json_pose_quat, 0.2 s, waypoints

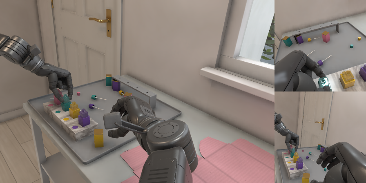R 431 -184 158, -9 71 -70, 66 57 50, 36, tips 15 21 124, 21 72 125, 4 72 125, -12 73 122, -28 75 109. L 464 138 82, 4 -44 -90, -100 -7 -1, 10, tips 17 -25 124, 18 -55 126, 6 -45 62, -10 -43 56, -22 -42 51. Base. Camera 149 -551 472, 62 65 -44, 74 -68 5
{"right": {"position": [0.431, -0.184, 0.158], "rotation": [0.173, -0.309, -0.869, -0.347], "gripper": 0.036, "thumb": [0.015, 0.021, 0.124], "index": [0.021, 0.072, 0.125], "middle": [0.004, 0.072, 0.125], "ring": [-0.012, 0.073, 0.122], "little": [-0.028, 0.075, 0.109]}, "left": {"position": [0.464, 0.138, 0.082], "rotation": [0.151, 0.712, -0.665, 0.169], "gripper": 0.010, "thumb": [0.017, -0.025, 0.124], "index": [0.018, -0.055, 0.126], "middle": [0.006, -0.045, 0.062], "ring": [-0.010, -0.043, 0.056], "little": [-0.022, -0.042, 0.051]}, "base": [0.000, 0.000, 0.000]}

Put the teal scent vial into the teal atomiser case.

{"right": {"position": [0.431, -0.185, 0.158], "rotation": [0.171, -0.313, -0.867, -0.348], "gripper": 0.037, "thumb": [0.015, 0.021, 0.125], "index": [0.021, 0.072, 0.126], "middle": [0.004, 0.071, 0.124], "little": [-0.027, 0.075, 0.109]}, "left": {"position": [0.464, 0.138, 0.080], "rotation": [0.155, 0.712, -0.663, 0.171], "gripper": 0.000, "thumb": [0.019, -0.039, 0.121], "index": [0.018, -0.042, 0.121], "little": [-0.021, -0.041, 0.051]}}
